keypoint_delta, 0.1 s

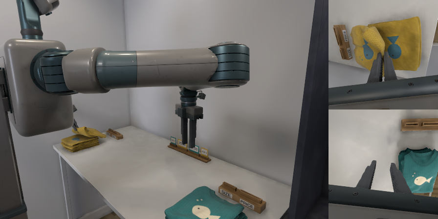R 96 343 849, 0 100 0, 53 0 -85, 40. L -627 447 1417, 27 92 29, -62 40 -68, 6. Base. Camera 582, 0 22 98, 100 2 0

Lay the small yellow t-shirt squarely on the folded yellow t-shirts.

R500500500 L486514482504497506498500500 B500500500
